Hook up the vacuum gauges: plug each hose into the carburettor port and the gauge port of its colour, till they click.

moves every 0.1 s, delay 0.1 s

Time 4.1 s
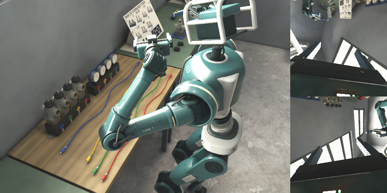C539 R544643586409507458542503409110e606713605 L506618491499509600401513497110e470676415

hold
hold
hold
hold
hold
R495503502503498502496 L498505500498501502496
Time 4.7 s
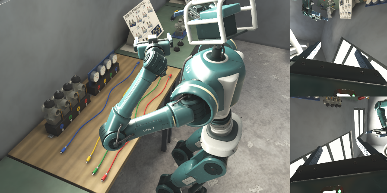C539 R544643586409507458542503409110e606713605 L506618491498509600401513497110e471676415

R489508505506495503491 L495511499495502504491
R484513508510492504500 L491518496492503506500
R481518510514491505494 L488525494490504507494
R481522510516491505500 L485529491488504508500
R482524511517492504495 L484532488486504509495
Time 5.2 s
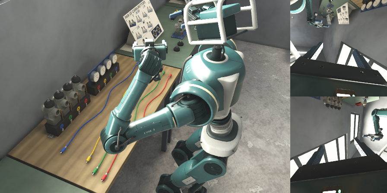C539 R537649590415509449552521417095e601716603 L502627489502522598400503501095e473683413

R484526511518494503500 L483534485485505509500
R486528510519495502494 L482537483485505509494e509518493
R488529510520497500500 L481538480484504509500e511515488
R490530510520498499495 L480539478483503508495e518509473
R493531509519499498500 L481539477483503508500e526501458
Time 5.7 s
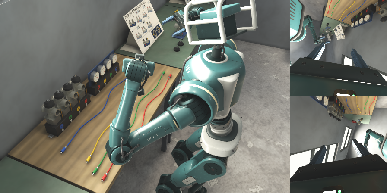C539 R529664596420525446559549435080e599717603 L492647480503548588401487511080e479691405

R495531508519500496494 L481540476483504508494e532495452
R496531508519501495500 L482539475483504508500e533490456
R497532508519502494495e516497499 L482539475482504508495e532487462
R499532508518502492500e518496499 L482539475482504507500e528486469
R501531507517502492495e515496499 L483538475482503507495e523489477
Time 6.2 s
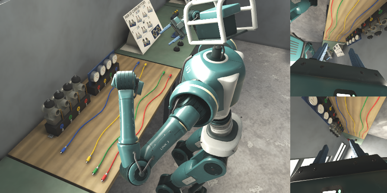C539 R527681600423549460564563455068e606716602 L481668467499574568405478523068e495686384

R502530506517502491500e517495499 L483538475483503507500e521489481
R502530506517503490494e524488502 L484537476483503507494e519489484
R503529506517503490500e523487502 L485536476483503506500e515491488
R505529505516502489495 L486535477483503506495e513491489
R505528505515503489500 L486535478483504506500e509494493
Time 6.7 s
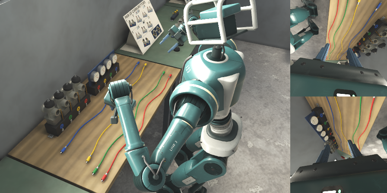C539 R528698603433572482574562472053e616712602 L472689454492591542410476536053e505682376

R506528505515503488494 L487534478483504505494e506494496
R506527504515502487500 L488533479484503505500e506495496
R507526504514502487495 L489532479484503505495
R508526504514502487500 L489531480484503505500
R508525504514502487494 L489531481484503505494
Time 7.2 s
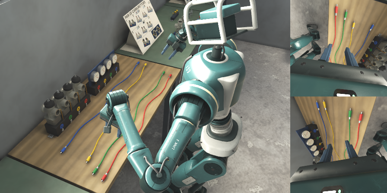C539 R531713606452587506586548484041e620705605 L465707443485598513415480548041e507679374

R508524503513502486500 L490530483485503505500
R508524503512502486495 L491529483485504504495
R508523503512502486500 L492528484485504504500
R509522502512501485500 L492527485485503504500
R510522502512501484500e479481516 L493527486486504504500
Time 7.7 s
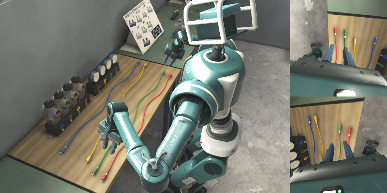C539 R536726607477593530596527490030e617692613 L460723434476596486420489558030e506679374

R510522503511501485500e477496509 L493526486486504504500
R509519502510501486500e478509504 L495523488487503503500
R507516500508500488500e481514500 L496519492489503503500
R505512500505500491500e487509500 L497514494492502502500
R504508500503500494500e491505500 L498509496495501501500
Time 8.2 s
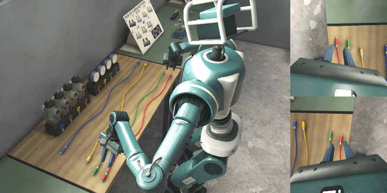C539 R540735608500589546600504492030e607694616 L457735428469589466424498565030e505688378

R502504500502500497500e495503500 L499504497
hold
L500500500
hold
R500502501 L499503500
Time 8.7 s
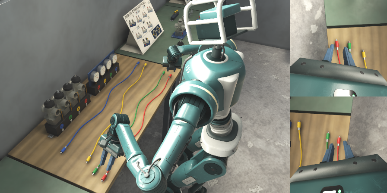C539 R541737608504587549600500492030e605695616 L456737427469588464424500565030e505689378

R500515507e503492502 L497514495500502500500
R499528513500499500500e506491502 L496526490499505500500
R499531512e505497500 L496529491
R500528507499499500500 L497525495500503501500
R500520503 L499518498
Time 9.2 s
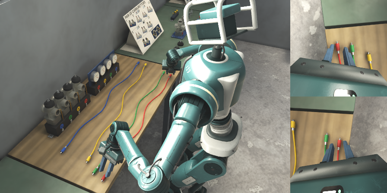C539 R540748613504587549600500493030e607693616 L455748423467587464427501569030e507689377

R500511501 L500510499
R500505500 L500505500
R500504500
hold
R500504500500500500470 L500503500500500499470
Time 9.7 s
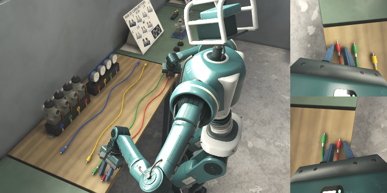C539 R540751613503587548600500493030e607694616 L455751423465587465428499570030e507690377

hold
hold
R497504500
hold
hold
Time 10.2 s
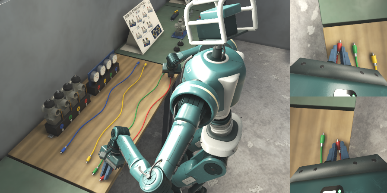C539 R541751613504587549600499493013e608694616 L455751423465587465428499570012e507690377

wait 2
R494496499499498501500 L500495502500501499500
R490487496499495501500 L499487508500504499500
R483480491499490502500 L496480519502510500500
R476480485499485503500 L496480531503516500500
R467483480499482503500 L495483542503518501500
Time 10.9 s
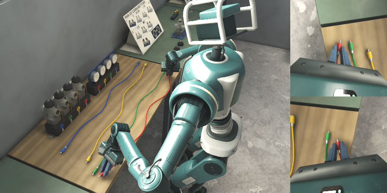C539 R536746610497588547600502504013e605694616 L454745429462588470436498577012e506690378

R460487476498482502500 L494487551503518501500
R456490474498483502500e465518495 L493491555503518501500
R456494474499484502500e463511497 L493494556503516500500
R455496474499485503500e461504498 L493496557503515500500e475518535
R455498474498486503500e461505495 L492498556503514501500e472506535
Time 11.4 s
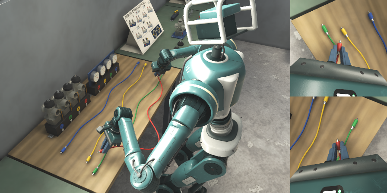C539 R513740597479588542594506535013e586702614 L451739457455589488463494593012e495705394

R455499474498486502500e463509490 L492499556503514501500e472500534
R455500474498486502500 L493501557503514500500e475501536
R455501475499487502500 L492501555503514500500
R455502475499487503500 L492502555503514500500
R455502475499487503500 L491503555502514500500
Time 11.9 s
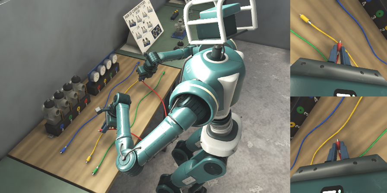C539 R489740584467589532582510557013e566706608 L447739488453588504489489599012e483706414

R454503476498486502500 L490504556502514501500
R454504477498485502500 L490504556503515501500
R453505478499485503500 L489505555504516500500e494503536
R453505480499483503500 L487505553504517500500
R456505483498483503500 L486506549504517501500
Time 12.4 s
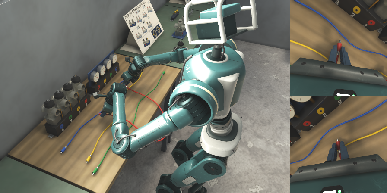C539 R463742571456588519563515577013e550705599 L442741518456588521517485597012e478708435

R464504488498484503500e485500488 L487505538503516501500
R473504493498487503500 L489504527503514500500
R482503498499491502500 L490503516502509500500
R488502501500495501500 L491502509502505500500
R494501501 L495502504501502500500
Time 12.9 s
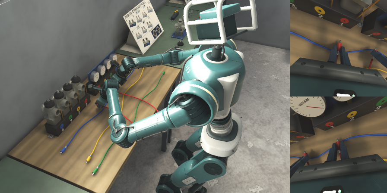C539 R448744567449586506542519589013e544704595 L436743534462586534540482590012e477706443

R498501500499499500500
hold
R500500501500500500500
R499500500 L498500500
R492499500 L490499502
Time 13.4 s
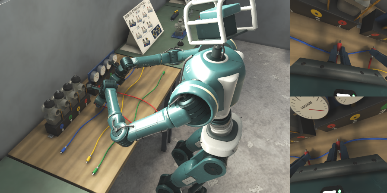C539 R446744567449586505541519589013e543704594 L435744535462586535541481589012e477706444

R485499501501500501500 L482497504501499501500
R481499503 L478496506
R482499504501499501500 L479497507500499501500
R486499505 L484498506
R490499504 L489500504
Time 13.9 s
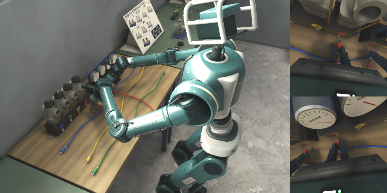C539 R438744569448585505540518590013e537702591 L425742538461585535540481590012e475702449

R492499503 L492500503
R492499503 L492500503
R490500505 L490500504
R486500508500501501500 L486500506
R483500509 L483500507
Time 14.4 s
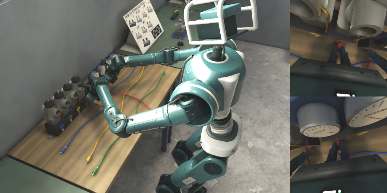C539 R435744570449586505539518590013e534700588 L422742539462586535540481590012e475700453

R481500510 L481500508
R481500510 L481501508
L482501507
hold
hold
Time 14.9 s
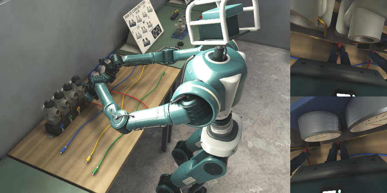C539 R434744570451587504540518590013e533699587 L421742540464587533539482590012e475699456

R494500504501501504500 L493500502e502506496
R501500501501501503500 L501500499502500502500
R503500500 L502500498
hold
R502500501
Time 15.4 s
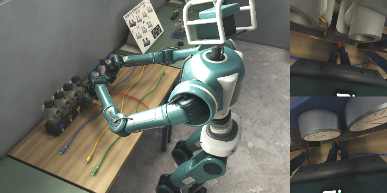C539 R434744570448586505540519590013e534700589 L421742540462586535540481590012e475701453

hold
R502500501500500500518 L501500499500499500518
hold
hold
L500500499
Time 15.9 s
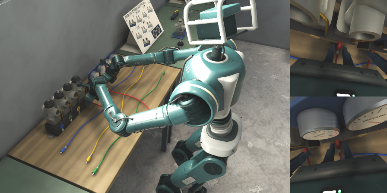C539 R434744570448585505539519590031e535700589 L421742539462586535539481590030e475701453

hold
hold
hold
R507493499500502499500 L505493495500499500500
R515485499500504499500 L511485489499497500500
R526480503501509499500e513502513 L515480478498491500500
